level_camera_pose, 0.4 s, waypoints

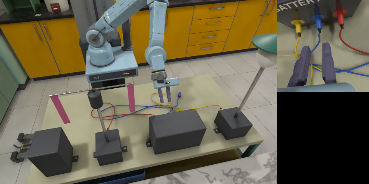R 90 526 515, 15 72 -67, -98 1 -21, 21. Base. Camera 631, -2 68 73, 100 3 0
R522632379515572433402501479021 B500500500

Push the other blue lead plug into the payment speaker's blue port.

R523632379515572433402500479021 B500486500
